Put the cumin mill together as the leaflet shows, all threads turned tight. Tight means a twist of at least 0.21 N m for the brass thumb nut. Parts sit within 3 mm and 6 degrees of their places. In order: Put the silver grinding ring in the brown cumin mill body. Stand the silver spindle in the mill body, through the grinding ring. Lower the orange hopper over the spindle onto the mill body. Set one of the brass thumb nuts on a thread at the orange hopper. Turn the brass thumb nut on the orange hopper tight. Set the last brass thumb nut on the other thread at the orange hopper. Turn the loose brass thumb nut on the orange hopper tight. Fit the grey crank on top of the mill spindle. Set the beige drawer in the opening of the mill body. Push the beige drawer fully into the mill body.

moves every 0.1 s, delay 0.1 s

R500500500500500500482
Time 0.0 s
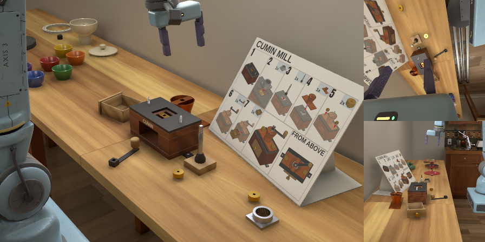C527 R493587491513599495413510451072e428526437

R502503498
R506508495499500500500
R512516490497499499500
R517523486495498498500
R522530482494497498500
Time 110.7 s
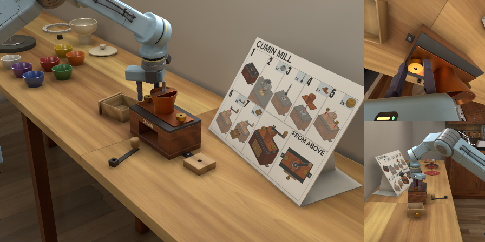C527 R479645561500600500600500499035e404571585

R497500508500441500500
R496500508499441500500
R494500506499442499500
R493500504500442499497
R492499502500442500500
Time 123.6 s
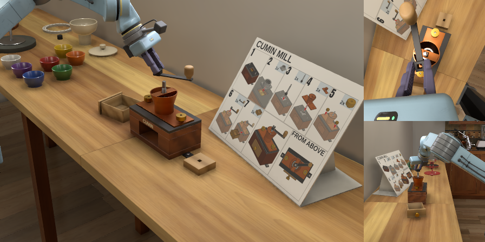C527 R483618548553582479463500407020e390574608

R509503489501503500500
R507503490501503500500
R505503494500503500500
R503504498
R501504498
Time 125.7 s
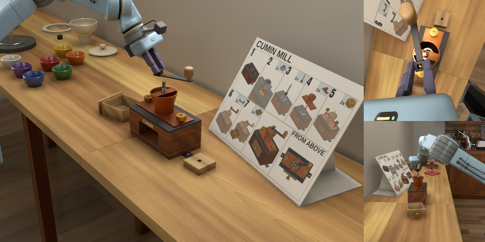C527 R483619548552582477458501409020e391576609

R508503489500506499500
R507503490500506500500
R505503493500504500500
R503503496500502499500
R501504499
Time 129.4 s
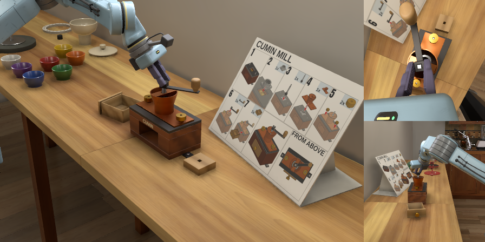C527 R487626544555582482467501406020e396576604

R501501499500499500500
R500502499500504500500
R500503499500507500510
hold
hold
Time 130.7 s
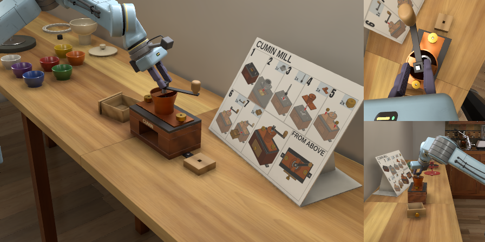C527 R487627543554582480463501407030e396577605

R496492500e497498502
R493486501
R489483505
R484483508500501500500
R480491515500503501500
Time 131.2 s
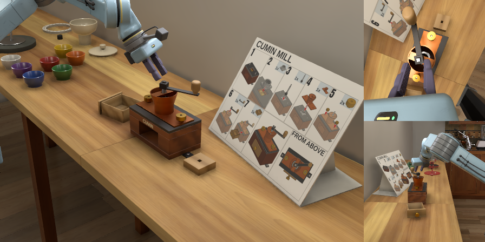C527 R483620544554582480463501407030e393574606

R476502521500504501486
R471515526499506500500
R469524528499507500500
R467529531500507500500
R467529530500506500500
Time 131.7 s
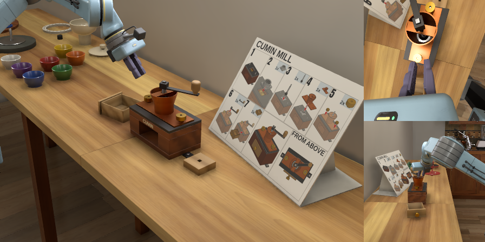C527 R467626557551582474454501411016e380576619

R467529530500506501500
R467530531500507501500
R467530531499507500500
R467529531499507500500
R471525527500506501500
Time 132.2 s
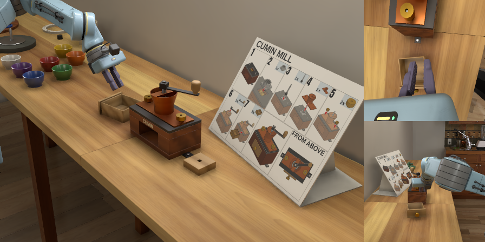C527 R449643574548582468444500417016e361590637

R475521522500505501500
R482516516500504500500
R489510511
R495505505500501501500
hold
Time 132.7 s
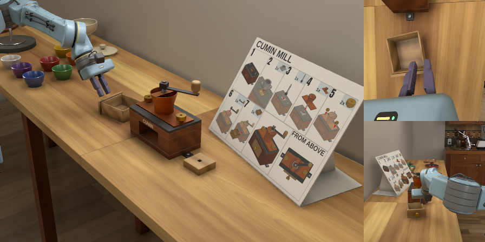C527 R438651583545582464438500422016e347603645

hold
hold
hold
R501508500
R502516500500501500500e504516503
R504521498
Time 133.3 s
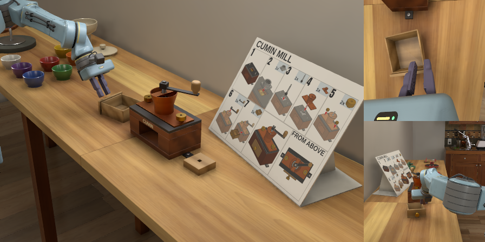C527 R438653583545582464438500422016e347604646

R505523497
R505519497
R506514498501500499493
R505508498
R503503500500500500500
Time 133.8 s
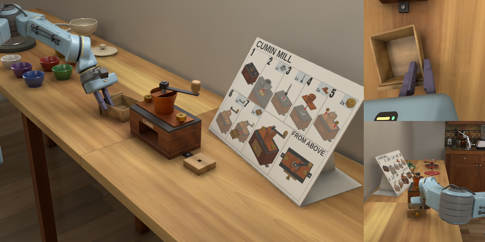C527 R441663582545582464437500422014e352612647

hold
R501500501
R501500500500500500493
R500500500
hold
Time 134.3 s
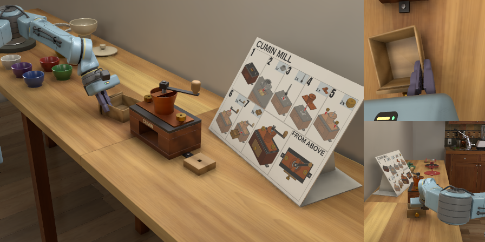C527 R442664582545582464437500422004e352613646

hold
hold
hold
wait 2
R500496500
R499491498500499500500
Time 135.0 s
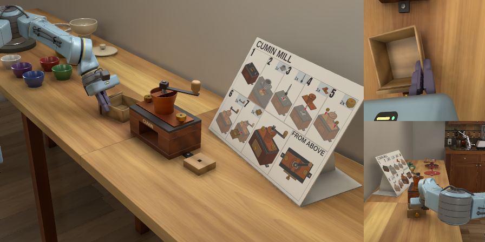C527 R442664582545582464437500422003e352613646

R498486492500497500500
R496485485500494499500
R493487477500490499500e506467491
R490489470499487499500e512456484
R491493467499486499500e518463482
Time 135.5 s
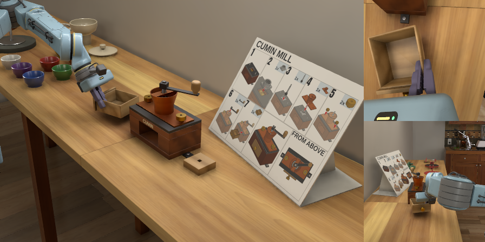C527 R439657574549581469447500415003e354602644

R492496467499486498500
R492498468499486499500
R494498467499486499500
R499499465500485498500
R501499464500484498500
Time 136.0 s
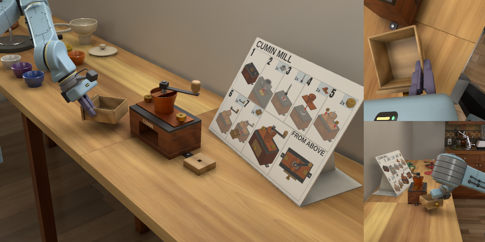C527 R436655556558580482471500404003e368589634

R504498461500483498500
R508499459499482498500
R512500458499481498500
R514500459500481498500
R516501459500480498500
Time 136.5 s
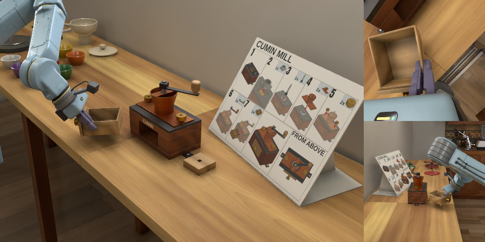C527 R441655534564577502504500400003e395578607

R523504463500479498500
R530507468501478498500
R533509476501480498500e523510449
R532510483501483498500
R526509490500488499500
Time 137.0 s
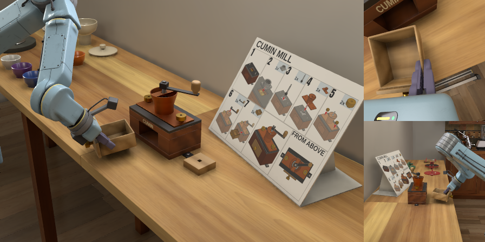C527 R456659517560575528542500409003e412576572

R517505493500493499500
R507502497
R502501499500499500500
hold
hold
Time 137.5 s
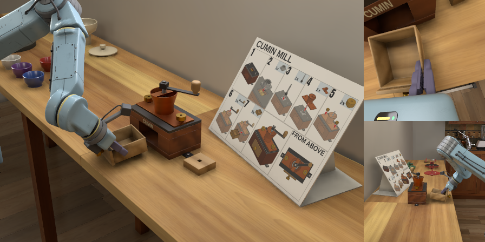C527 R462661515558574533551499414003e417580565

R500499500
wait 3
R504501504501500500500
R509503507
R511502508
R510500508
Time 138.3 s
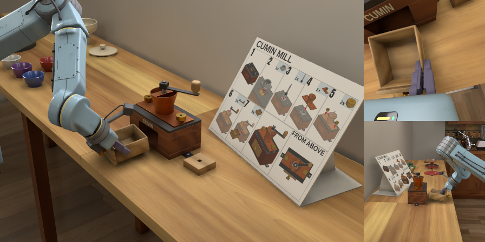C527 R464662516558574534550500414003e417581566

R507500506
R504501504
R500501503
R498502505
R498501505500499500500
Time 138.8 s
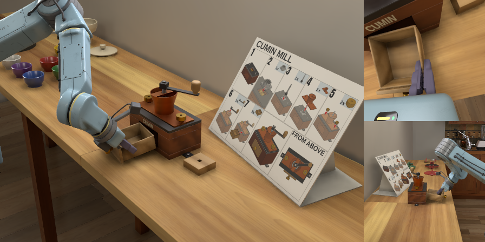C527 R467662519558574534550500414003e417582568

R500500504499498502500
R505499504498496503500
R509498505498494504500
R512498506498493504500
R512498506498493504500
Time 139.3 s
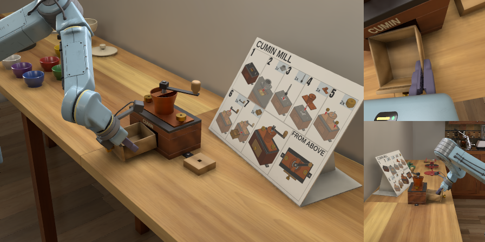C527 R469662521554577535554500416003e417582569

R508499504
R503500502500498501500
hold
hold
R504499503499499501500
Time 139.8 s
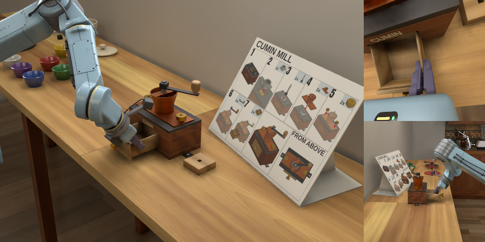C527 R473661522549579536559500419003e417583569

R508499506499498502500
R514499509499497502500e503509507
R516499510499497502500e503510508
R514499509e502506505
R510500507500500500510
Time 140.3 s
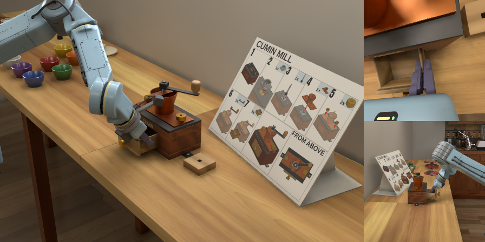C527 R478660526545581536562500422003e418586572

R506500504500500500508
hold
hold
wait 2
R499499499
R499498497
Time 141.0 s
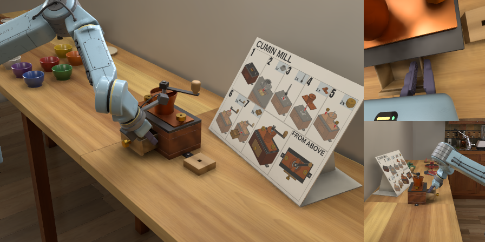C527 R481660527545581536562500422014e418587573

R497493495
R494487494
R489482493
R483481493
R474487493
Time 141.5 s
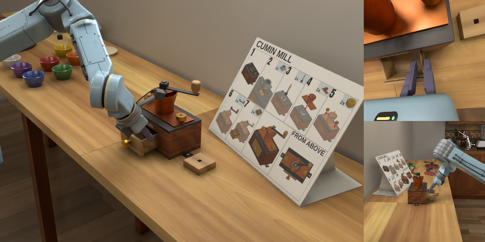C527 R478655525545581536562500422014e416582571

R466496494499500500492
R463509496
R465519498e498498499
R475522500500500501500e503505500
R486519503
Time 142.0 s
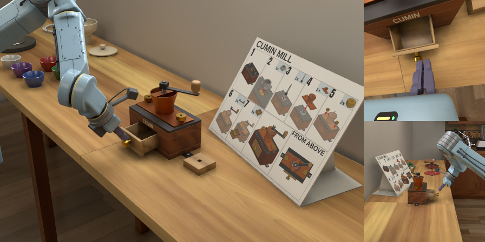C527 R460656522546582536562500422002e412574570

R499513506
R509508508
R515504512
R517501513
R517500513
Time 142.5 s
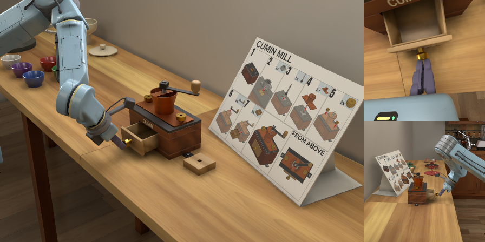C527 R460662525545582536562500422002e414578573

R517500513
R514500511
R510500507
R506500504
R504500503
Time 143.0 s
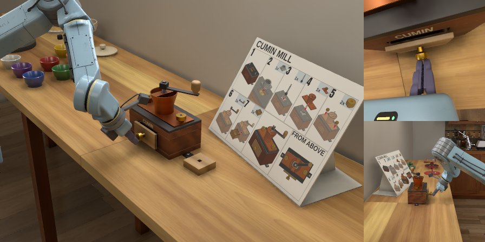C527 R468662531545582536562500422002e414581577

hold
R501500501
hold
R501500501500500500497
hold
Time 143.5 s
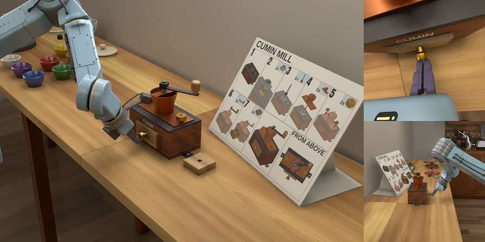C527 R469662532545582535562500422002e414581578

R499500499
R496498497501500499503
R491491493500500500506e497493496
R487482490500500500540e493486495
R485470488500500500540e488476492
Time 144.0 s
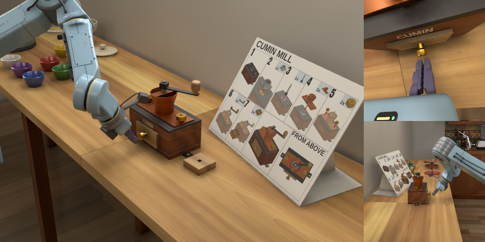C527 R467661530545582536562500422002e413580577

R483462486500500500540e483469491
R484459488500500500540e481469492
R486462490500500500535e481473493
R490470493
R494482495
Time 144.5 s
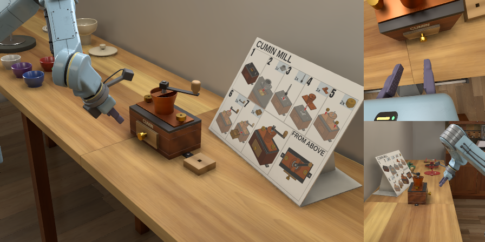C527 R458641524545582536562500422053e404565573

R498491498
hold
R500500500
hold
hold
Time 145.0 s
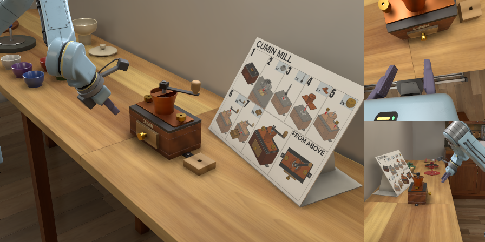C527 R457636523545582536562500422060e402561572

hold
hold
hold
hold
hold
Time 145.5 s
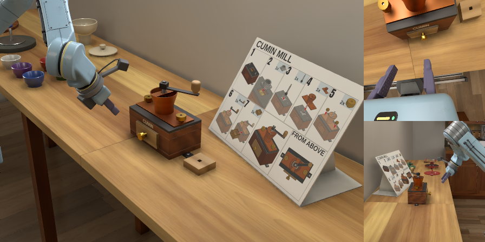C527 R457636522545582536562500422060e402561572

done
